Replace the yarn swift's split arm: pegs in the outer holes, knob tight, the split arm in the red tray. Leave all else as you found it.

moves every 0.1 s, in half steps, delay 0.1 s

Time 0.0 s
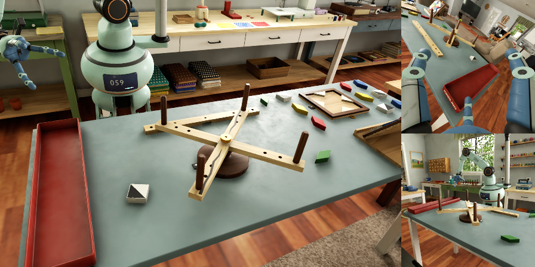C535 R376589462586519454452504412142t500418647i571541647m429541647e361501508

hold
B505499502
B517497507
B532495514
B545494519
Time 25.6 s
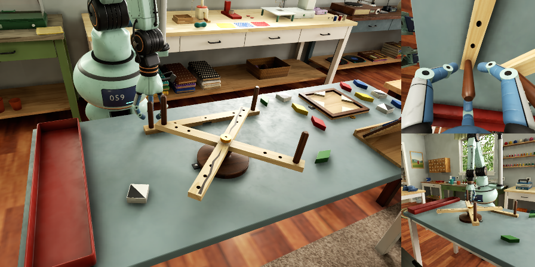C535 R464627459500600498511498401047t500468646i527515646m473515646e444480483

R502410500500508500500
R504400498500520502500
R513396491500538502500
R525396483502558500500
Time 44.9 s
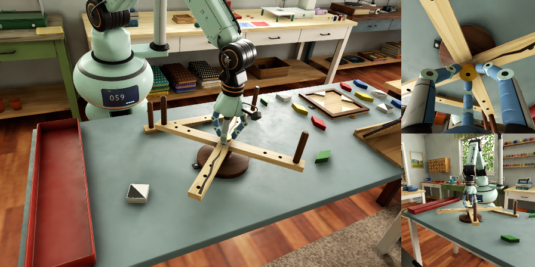C535 R527623423500600500407500463031t500476647i521512647m481510647e474508468

R500500500500400500500t500511497i488493495m510495495
R500500500500398500500t500511496i488492494m512495494
R500500500500396500500t500511496i487490494m513494494
R500500500502396502500t500512495i485489493m515493493
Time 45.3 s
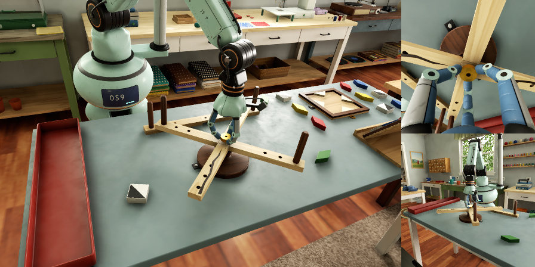C535 R527623423500600500449500414028t500478647i519512646m481510646e474508468

R500500500502396502500t500513494i483488491m516492491
R500500502500396500500m516492492
R500500502500396500500
R500500502500396500500
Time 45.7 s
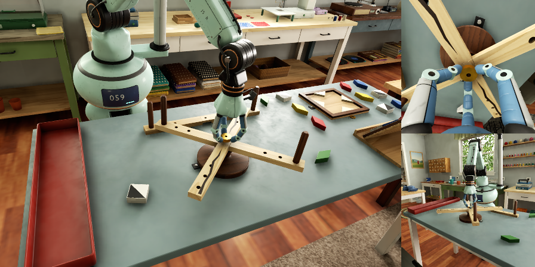C535 R527623422500600499534499406027t500479646i519512646m482510646e474508468

R500500502502396500500
R500500502502396500500
R500500502500398502500
R500500502500398502500
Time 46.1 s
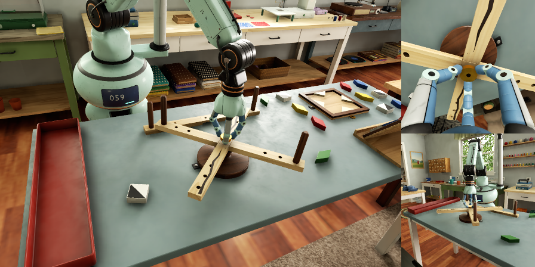C535 R527623422500600499590500457027t500479646i519513646m481510646e473508468

R500500502500396500500
R498500502502396500500
R498500502502398502500
R500500502500396502500i485487491m517493492
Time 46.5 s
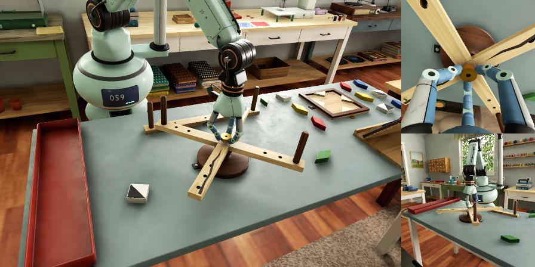C535 R527623422500600500597500523027t500479646i518513646m481510646e473508468

R498500504500396500500
R498500504500396500500
R498500502500396500500
R498500502502396502500
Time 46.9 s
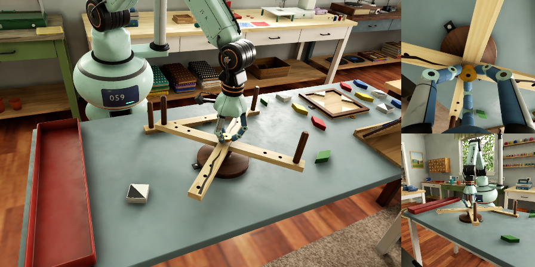C535 R527623422501600500545500590027t500478646i518512646m481510646e473508468

R498500502502396502500
R498500502500396500500
R498500502500396500500
R498500502500402500500
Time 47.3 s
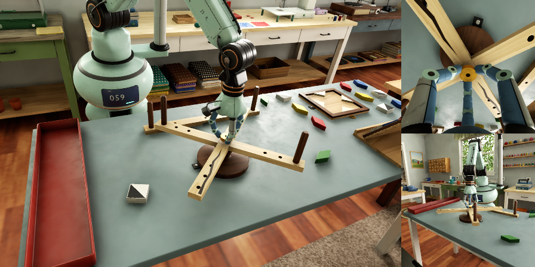C535 R527623422500600500469500595027t500478646i518512646m481510646e473508468

R498500502500438500500
hold
hold
hold
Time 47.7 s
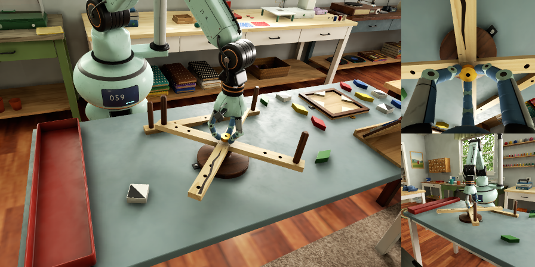C535 R527623423501600500444500583027t500478646i519511646m482510646e473508468

Rt500507498i492494497m509497497
R498500500500504502500t500501500i499500500m501500500
Rt500498500i502501500m498501500
R498502500500510500500t500496500i503502500m497502500
R498502500500544500500t500496499i504502499m497502499
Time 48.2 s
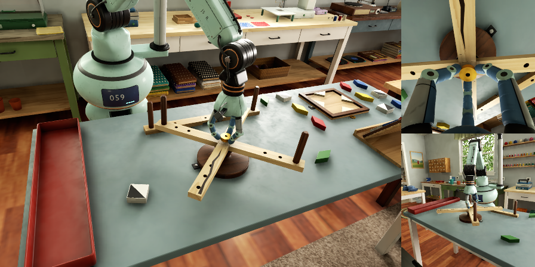C535 R527623423500600500448500585033t500475647i521512646m479511646e473508468

R498500500500582500500
R500500500500598500500i502501500m497502500
R500500500500602500500
R500500500500604500500
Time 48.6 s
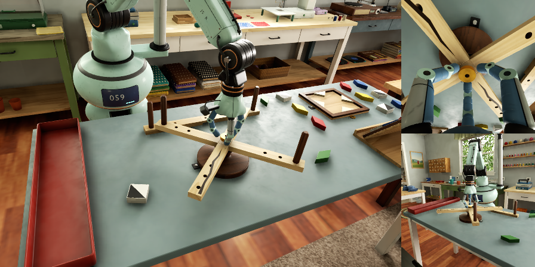C535 R527623423500600500503500600039t500472646i524514646m477513646e473508468

R500500500500602500500i501500500
R500500500498602500500
R500500500498604500500m500501500
R502500500500602500500
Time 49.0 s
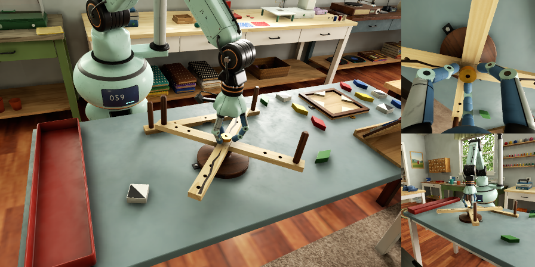C535 R527623423500600499572500569040t500472646i524514646m476513646e473508468

R500500500500602500500
R500500500500602500500
R500500500500602498500
R500500500500602500500
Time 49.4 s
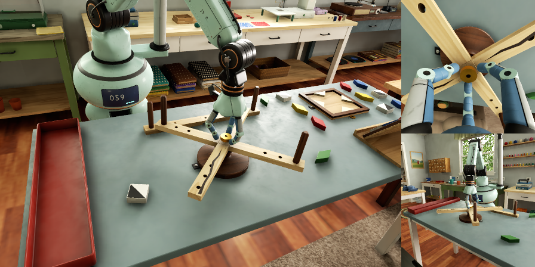C535 R527623423500600500599500489040t500472646i525514646m476514646e473508468

R500500500500602500500
R500500500500602500500
R500500500500602500500
R500500500498602500500
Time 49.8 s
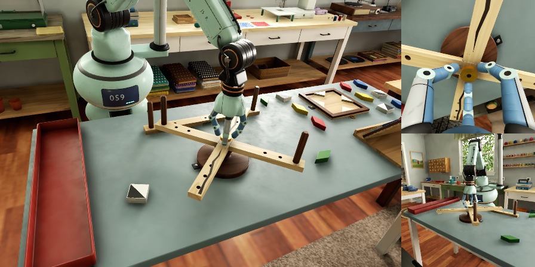C535 R527623423500600500564500423040t500472646i525514646m476514646e474508468

R500500500498602500500
R500500500500602500500
R500500500500602500500
R500500500500602500500
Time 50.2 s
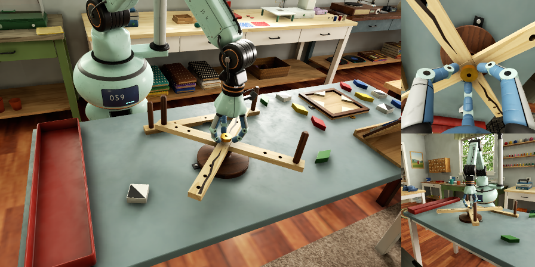C535 R527623423499600500502500400040t500472646i525514646m476514646e474508468

R500500500500602498500
R500500500498602500500
R500500500498602500500
R500500500500602500500
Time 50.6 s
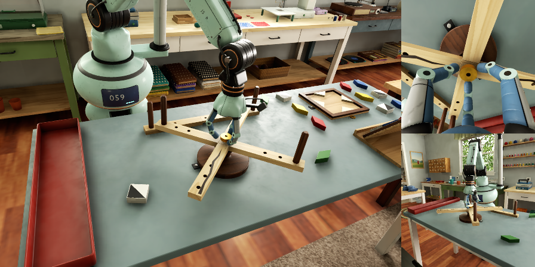C535 R527623423499600500431500427040t500472646i525514646m476514646e474508468

R500500500500596500500t500505500i496498500m504498500
R500500500500562500500t500501500i499500500m501500500
R500498500500524500500t500504499i493496498m506496498
R500498500t500504500i496498500m503498500
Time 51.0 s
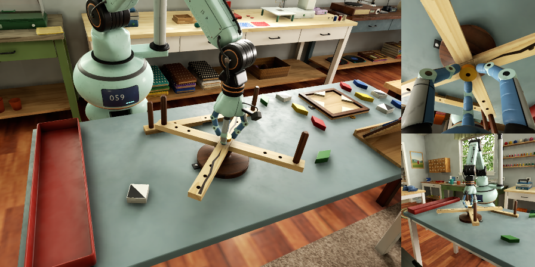C535 R527623423500600501403500476035t500475646i522513646m478513646e474508468

R500500500500494500500t500503501
R500500500500456500500t500498501i502501501m502499502
R500500500500418500500t500501500i500499500m499500501
R500500500500400500500t500506497i494495497m506497497
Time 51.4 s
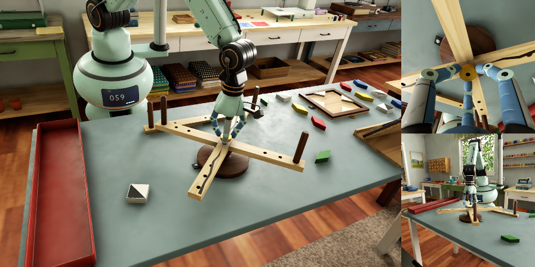C535 R527623423500600500415500447033t500475647i521513647m480511647e474508468

R500500500500396500500t500512496i486491494m512493494
R500500500500396500500t500514494i483490491m516491491
R500500502500398500500i484490492m515492492
R500500502500396500500
